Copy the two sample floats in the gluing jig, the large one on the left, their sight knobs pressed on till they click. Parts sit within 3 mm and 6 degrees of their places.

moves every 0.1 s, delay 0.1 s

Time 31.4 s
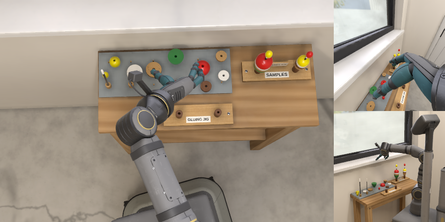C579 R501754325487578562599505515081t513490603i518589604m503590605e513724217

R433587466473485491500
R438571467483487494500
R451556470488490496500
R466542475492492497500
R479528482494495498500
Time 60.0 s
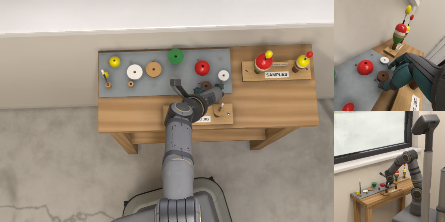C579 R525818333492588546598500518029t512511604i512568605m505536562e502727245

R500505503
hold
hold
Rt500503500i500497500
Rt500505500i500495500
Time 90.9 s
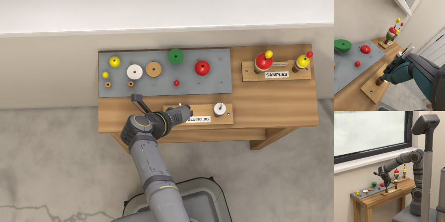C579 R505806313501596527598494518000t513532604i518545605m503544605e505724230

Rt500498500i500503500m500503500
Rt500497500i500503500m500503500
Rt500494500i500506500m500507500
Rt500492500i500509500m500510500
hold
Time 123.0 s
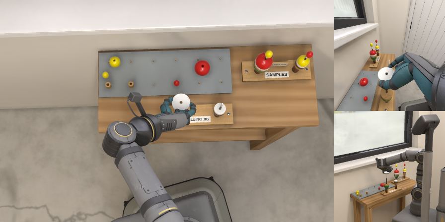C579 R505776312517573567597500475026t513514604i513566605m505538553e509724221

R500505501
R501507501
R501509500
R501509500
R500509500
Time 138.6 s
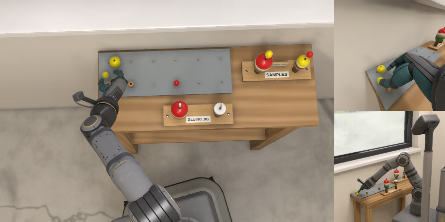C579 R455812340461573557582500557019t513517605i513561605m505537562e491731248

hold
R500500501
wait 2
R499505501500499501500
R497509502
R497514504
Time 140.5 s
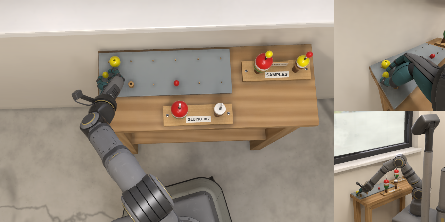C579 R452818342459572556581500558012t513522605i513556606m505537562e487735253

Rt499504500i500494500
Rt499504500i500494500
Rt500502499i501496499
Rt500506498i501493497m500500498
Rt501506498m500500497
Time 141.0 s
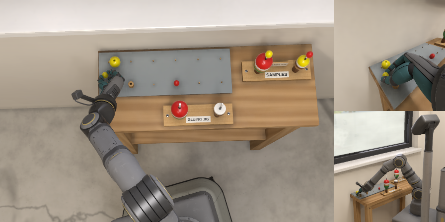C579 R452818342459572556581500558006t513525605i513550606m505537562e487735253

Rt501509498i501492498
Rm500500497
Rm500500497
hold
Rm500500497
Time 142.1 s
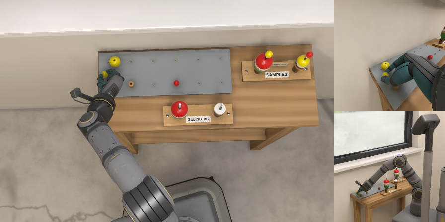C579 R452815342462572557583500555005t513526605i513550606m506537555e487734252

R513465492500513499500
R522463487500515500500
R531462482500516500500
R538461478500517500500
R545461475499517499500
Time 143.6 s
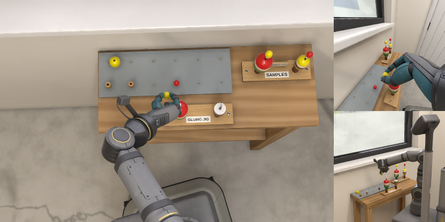C579 R499776316501573569600500498005t513526605i513550606m506537555e510724219

R520495490500505500500
hold
hold
R502500500
hold
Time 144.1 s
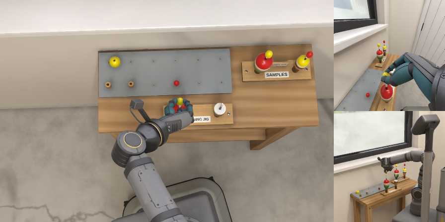C579 R505774312505573569600500492005t513526605i513550606m506537555e513725214

hold
R501503500
R501506500
R501509500
R500510500
R500510500
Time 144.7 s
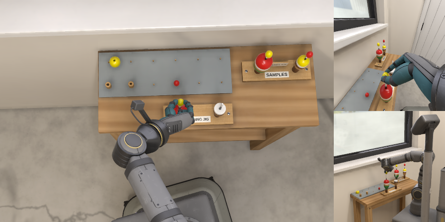C579 R505776312505573569600500492005t513526605i513550606m506537555e513725214

R500510500
R501510500
R501509501
hold
R500503501
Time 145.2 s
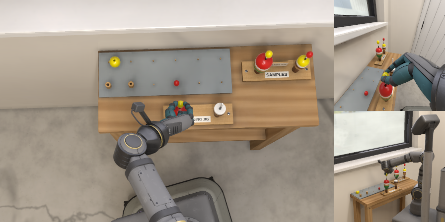C579 R505779312505573569600500492005t513526605i513550606m506537555e513724214

hold
hold
R500502501t502511497i502489496
R500504501t502519494i503481492
R500507501t503527488i505473486m500500499
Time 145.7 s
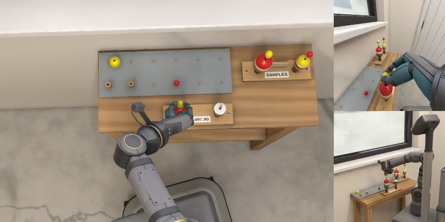C579 R505780312505573569600500492005t513526605i514549606m506537555e513724215

R500509501t503527488
R500510501i498474485m500501498
R500511502t505523490
Rt503523490i503474486
hold
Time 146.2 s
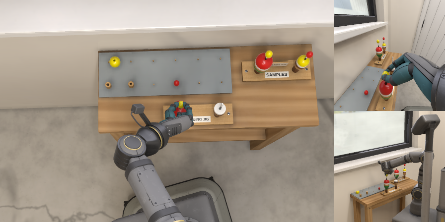C579 R505781312505572569600500493001t515529604i515548605m506538553e512724215

R501507503
R501504502
R501503502
hold
hold
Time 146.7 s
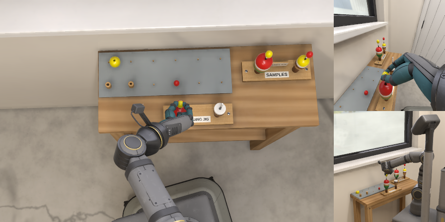C579 R505781312505572569600500493003t515528604i514547605m506538553e513724215

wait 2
R500502502t500522491i503479490
R500500502t500519493i502483492
R500497502t500516495i502485494
R500495502t501514496i500487495
R501494502t502513496i497488495
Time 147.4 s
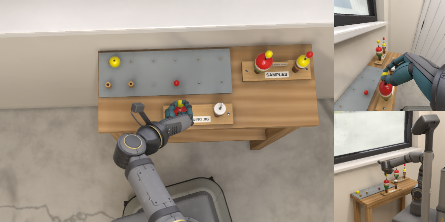C579 R505780312505573569600500492003t513527604i518548606m506538553e513724215

Rt503512496i499488495
Rt503511497i500489496
hold
Rt502510497i501491497
hold
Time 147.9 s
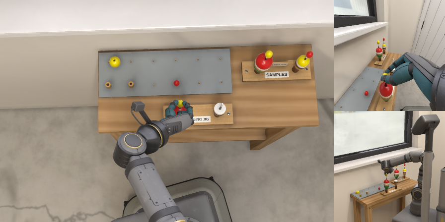C579 R505779312505573569600500492004t514527605i513548605m506538553e513724215

R500502500
R500505500
R500506500t501505499i501495499
Rt500499500i500499500
Ri500501500
Rt500498500i500501500
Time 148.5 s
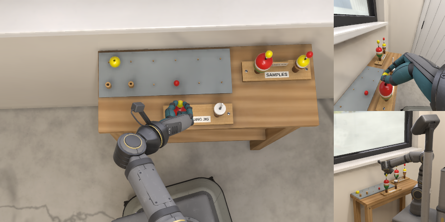C579 R505780312505572569600500492005t515526605i513549606m506538553e513724215

Rt500498500i500502500
Rt500498500i500503500
Rt498492500i499511499m500498503
Rt498491500i499513499m500499503
Rt498494499i499509499m500499506
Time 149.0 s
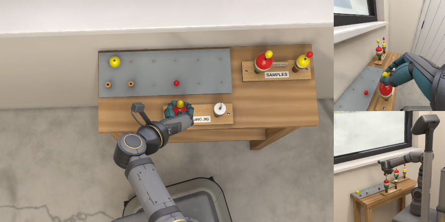C579 R505780312505573569600500492013t514521605i513556606m506537554e513724215

Rt499498500i500503500m500499506
Rm500500505
Rm500500504
Rt500501500
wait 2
R500491507500498500500t500495500i500505500
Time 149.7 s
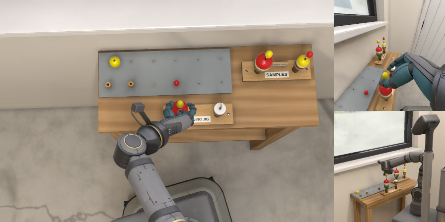C579 R505780312505573569600500492019t513517605i513561605m506536562e513724215

R499483513500496500500t500493500i500507500
R494481522500494500500i500506500
R487486528500492500500
R477497534500490500500
R469508537500489500500
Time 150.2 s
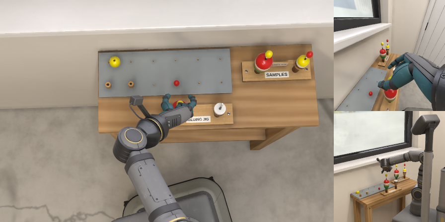C579 R504776317502573569600500498029t513511605i513568605m506536562e512724217

R463520538501488500500
R459529537501488500500
R456536536501488501500
R455542534501488501500
R454546532500488501500
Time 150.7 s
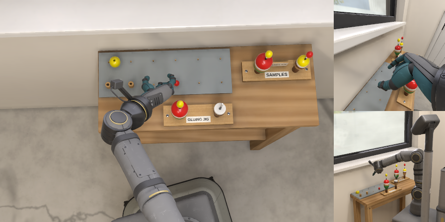C579 R489783331492573568599499513029t513510605i513568605m506536562e504724230

R454549530500488500500
R455549529500489501500
R457549527501490501500
R460546525501491501500e470523533
R464543521501492501500
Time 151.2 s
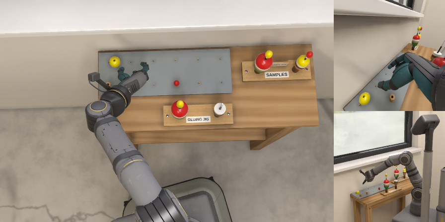C579 R471801344482573566596500527029t513510605i513568605m506536562e493730247

R471534517501494500500
R479525512501495500500
R487515507
hold
hold
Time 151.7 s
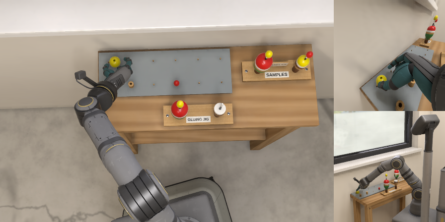C579 R460814350476572565594500535029t513510605i513568605m506536562e484738256

hold
hold
R500505503
R500510505500500501500
R499514507
R499514507
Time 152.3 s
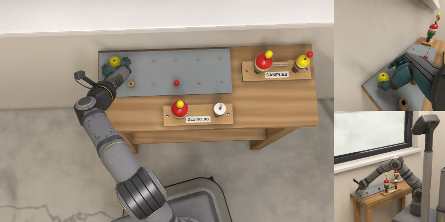C579 R459817351475572565594500535029t513510605i513568605m506536562e484739257

R499512506
R499509505
hold
hold
hold
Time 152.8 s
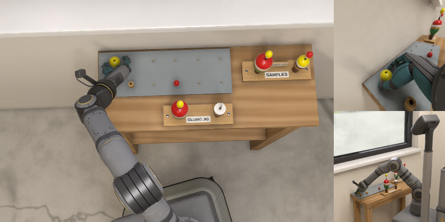C579 R458820353475572565594500535029t513510605i513568605m506536562e482742260

Rt500504500i500497500
Rt500506500i500495500
Ri500495500
Rt500505500i500495500
Rt500500499i500495500
Rt500499500i500495500
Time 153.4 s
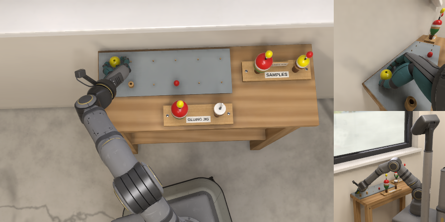C579 R458821353475572565593500536022t513515605i513562605m506536562e482742260

Ri500495500
Ri500495500
Ri500495500
Rt500504499i500497499
Rt500508499i501494498m500500499
Rt501512498i502490497m500500497
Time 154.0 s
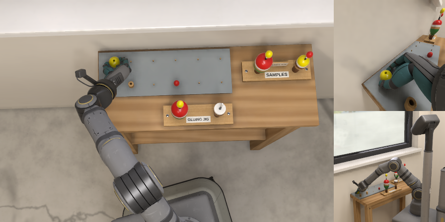C579 R459820353475572565594500535020t513514605i513557605m506536562e482742260

Rt501511498i502489497
Rt501511498m500500497
Rt501508499i501491498m500500497
Rt501505500i500494499
Rt501503500i500495499m500500497
hold
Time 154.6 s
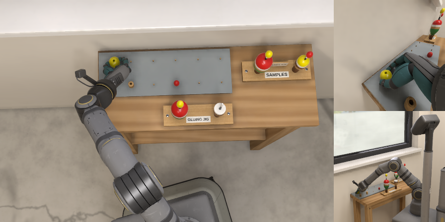C579 R459820353475572565593500536017t513517604i513556605m506536558e482742260

Rt501504499m500501499
hold
hold
R500488500500503500500
R501476500500506500500
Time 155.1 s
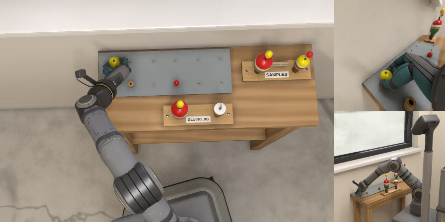C579 R459820353475572565593500535018t513516604i513556605m506537556e482742260

R510462497500509500500
R522456492500512500500
R536453487500515500500
R545453482499517500500
R552456480499519500500t500506500i501494499
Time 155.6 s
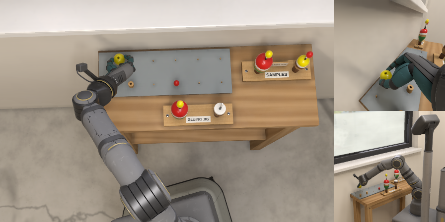C579 R465806351484571568598501522018t513516604i513556605m506537556e486737256

R556459478499520500500t500507499i501493498m500500499
R558463477500521499500t500508499i501492498m500500498
R559465476500522499500t501509499i501491498
R560468474500522499500t501510498i501491497m500500498
R561471472499523500500t501511498i501490497
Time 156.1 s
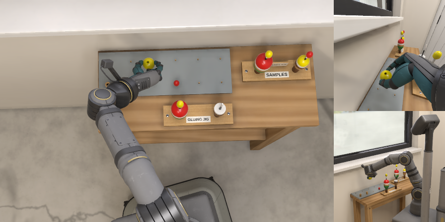C579 R488790342503572570600500495017t513517605i513555605m506537554e494729246

R561476469499522500500
R561480466499522500500
R560484463500521499500
R560488460500520499500
R559492458500517499500
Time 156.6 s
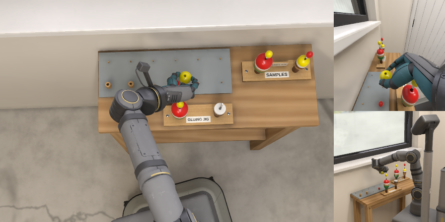C579 R511781329522572566594500467017t513517604i513555605m506537553e502725237

R557495458499515500500
R548497464499511500500
R536499472499508500500
R521500484
Rt500507499i501494499
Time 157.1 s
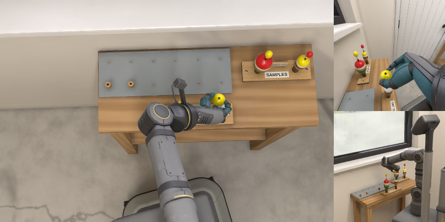C579 R531780314533572561588500452017t513517604i513555605m506537553e509724225

Rt500504499i501496499
R501500500500501500500m500500501
Rm500500502
hold
R501501501501500501500
R502503501503500503500
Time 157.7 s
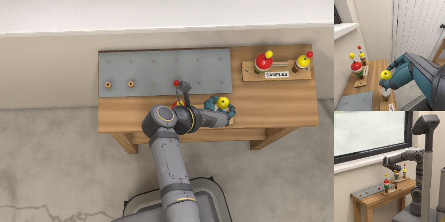C579 R532780313534572560587500451018t513516604i513556605m506537555e510724223

R502506501504500505500
R502508500
R501509500502500503500
R501509500
R501508501
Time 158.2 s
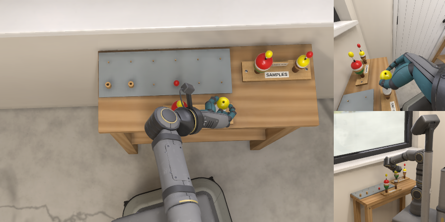C579 R533782313531571563587506451018t513516604i513556605m506537555e510724222

R500508501
R500507501
hold
hold
hold
